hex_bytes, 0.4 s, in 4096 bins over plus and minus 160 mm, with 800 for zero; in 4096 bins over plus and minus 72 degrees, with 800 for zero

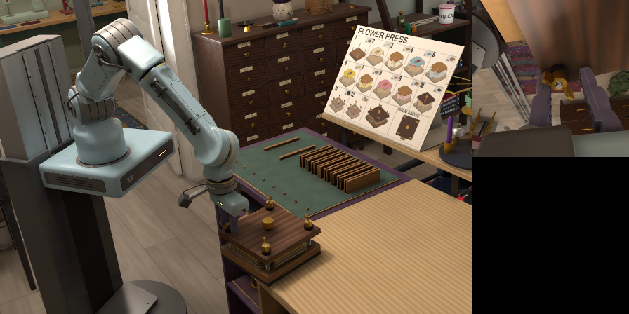R -93 693 1127, 0 100 0, 56 0 -83, 30. Base. Camera 788, -4 42 90, 100 10 0

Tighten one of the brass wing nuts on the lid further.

82E7D068880180081A885800800800
